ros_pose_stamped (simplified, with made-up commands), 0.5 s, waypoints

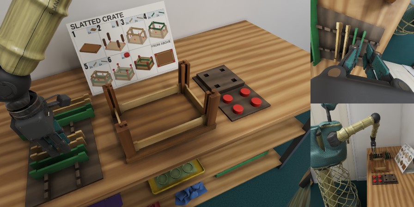R 632 226 923, -1 -1 -100, -97 26 0, 16. Base. Camera 213 162 1361, 60 -37 -71, -60 -79 -9
pose: {position: {x: 0.6316, y: 0.2264, z: 0.9232}, orientation: {x: 0.608, y: -0.794, z: 0.002, w: 0.006}}
gripper: {position: 0.0162}
base: {forward: 0.0000, left: 0.0000, turn_left: 0.000}

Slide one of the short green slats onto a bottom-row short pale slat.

pose: {position: {x: 0.6391, y: 0.2434, z: 0.8738}, orientation: {x: 0.609, y: -0.794, z: 0.001, w: -0.001}}
base: {forward: 0.0001, left: 0.0000, turn_left: 0.000}
